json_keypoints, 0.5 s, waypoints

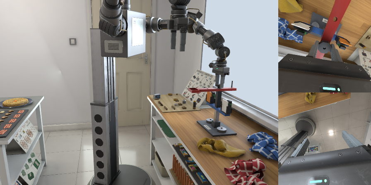R 460 -421 558, 0 0 -100, 48 -88 0, 110. L 652 73 296, 0 0 -100, -59 81 0, 38. Base. Camera 630 -1441 629, -31 92 -26, 95 32 0
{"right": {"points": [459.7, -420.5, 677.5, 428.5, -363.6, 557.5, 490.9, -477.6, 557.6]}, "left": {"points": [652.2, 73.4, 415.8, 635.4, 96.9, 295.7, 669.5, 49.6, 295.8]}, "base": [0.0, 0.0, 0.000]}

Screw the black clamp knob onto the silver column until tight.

{"right": {"points": [459.9, -420.2, 677.6, 428.7, -363.3, 557.5, 491.0, -477.4, 557.7]}, "left": {"points": [652.2, 73.0, 416.5, 633.9, 102.8, 296.6, 670.3, 43.9, 296.4]}, "base": [0.1, 0.0, 0.001]}
